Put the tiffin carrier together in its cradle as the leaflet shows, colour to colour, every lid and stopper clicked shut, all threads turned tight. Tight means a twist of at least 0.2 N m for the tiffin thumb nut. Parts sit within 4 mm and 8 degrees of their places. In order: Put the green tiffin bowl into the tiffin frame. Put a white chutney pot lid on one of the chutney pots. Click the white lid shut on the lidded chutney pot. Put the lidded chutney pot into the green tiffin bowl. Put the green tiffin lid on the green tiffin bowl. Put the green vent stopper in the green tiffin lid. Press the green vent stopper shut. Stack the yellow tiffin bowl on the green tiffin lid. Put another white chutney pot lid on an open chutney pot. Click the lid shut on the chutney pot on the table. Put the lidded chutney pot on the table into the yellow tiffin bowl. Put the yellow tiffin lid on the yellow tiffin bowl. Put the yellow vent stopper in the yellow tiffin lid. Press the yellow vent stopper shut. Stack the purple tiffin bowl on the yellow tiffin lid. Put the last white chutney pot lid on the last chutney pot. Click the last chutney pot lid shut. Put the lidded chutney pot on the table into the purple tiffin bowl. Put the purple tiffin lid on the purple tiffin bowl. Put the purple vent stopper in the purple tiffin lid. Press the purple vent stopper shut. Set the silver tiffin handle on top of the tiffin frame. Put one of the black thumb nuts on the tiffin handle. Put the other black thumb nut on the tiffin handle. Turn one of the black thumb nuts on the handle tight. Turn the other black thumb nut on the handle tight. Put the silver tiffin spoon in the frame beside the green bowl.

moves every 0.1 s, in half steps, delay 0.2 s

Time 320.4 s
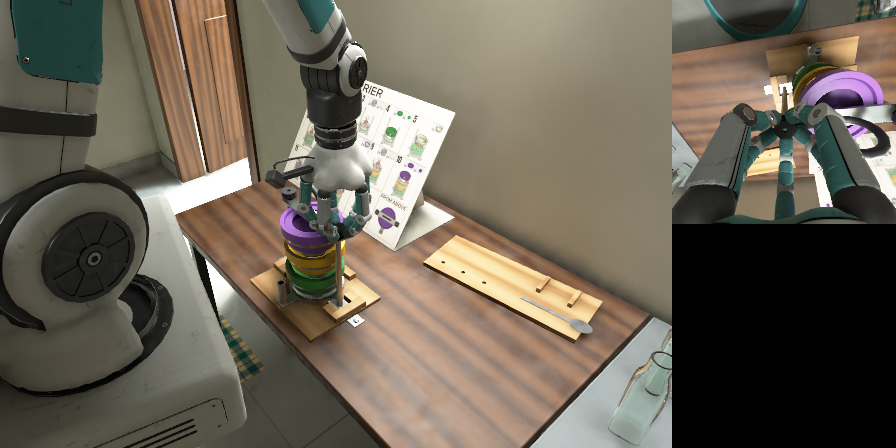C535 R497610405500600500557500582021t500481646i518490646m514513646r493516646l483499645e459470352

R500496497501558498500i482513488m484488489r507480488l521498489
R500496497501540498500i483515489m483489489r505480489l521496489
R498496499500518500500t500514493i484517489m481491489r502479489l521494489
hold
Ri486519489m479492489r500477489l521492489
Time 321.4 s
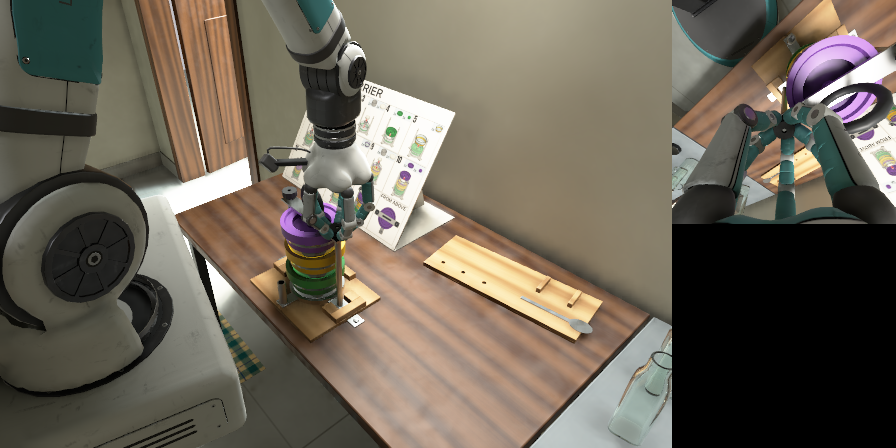C535 R497610405500600499581500559020t500481646i517491646m513513645r493515646l483494646e459470352

R500498497500462500500t500499500i499498500m503499500
R500498497500462500500i500498499m502499499r502501499l499503499
R500488497502474501500m502499499r502501499
R500472497t500499500i500498499m502501500r500502499l498502499
R500448497500498500500t500497499i502498499m502502499r499503498l498501498
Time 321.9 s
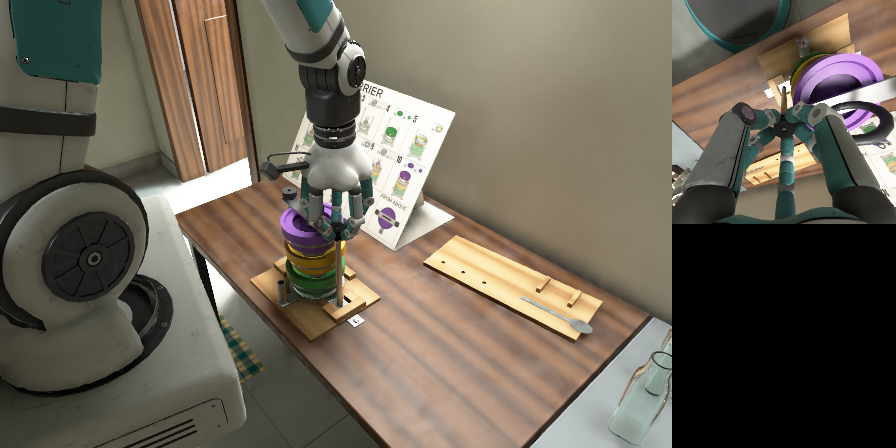C535 R497609405500600500560500580025t500479647i519489646m516514646r494518647l481496646e458469351

R498428496i502500500m501503500r497503500l497499500
R498430496t500498500i503502501m499504501r495502501l497497501
R500444497i503504501m498504501r494500501l498497501
R500466500r495499501l498497501
R500486500m499502500
